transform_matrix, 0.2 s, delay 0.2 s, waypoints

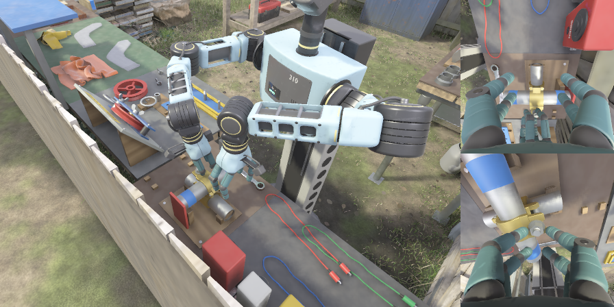R 443 27 149, -21 1 -98, -8 -100 0, 25, tips 18 -21 130, 19 21 131, -19 16 129, -19 -16 129. L 436 174 216, 0 0 -100, 98 18 0, 70, tips 18 43 131, 19 -43 132, -19 -43 131, -19 43 132. Base. Camera 714 557 809, -40 -57 -72, -83 55 2
right matrix: 0.974 -0.083 -0.209 0.443 -0.082 -0.997 0.013 0.027 -0.209 0.005 -0.978 0.149; gripper: 0.025; thumb: 0.018 -0.021 0.130; index: 0.019 0.021 0.131; middle: -0.019 0.016 0.129; ring: -0.019 -0.016 0.129
left matrix: -0.177 0.984 0.000 0.436 0.984 0.177 -0.003 0.174 -0.003 0.000 -1.000 0.216; gripper: 0.070; thumb: 0.018 0.043 0.131; index: 0.019 -0.043 0.132; middle: -0.019 -0.043 0.131; ring: -0.019 0.043 0.132
base: 0.000 0.000 0.000

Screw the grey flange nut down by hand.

right matrix: 0.734 0.662 -0.155 0.448 0.646 -0.750 -0.142 0.014 -0.210 0.004 -0.978 0.150; gripper: 0.026; thumb: 0.018 -0.021 0.131; middle: -0.019 0.020 0.131; ring: -0.019 -0.021 0.131
left matrix: -0.177 0.984 -0.005 0.436 0.984 0.177 -0.002 0.174 -0.001 -0.005 -1.000 0.216; thumb: 0.018 0.044 0.131; middle: -0.019 -0.044 0.131; ring: -0.019 0.044 0.131
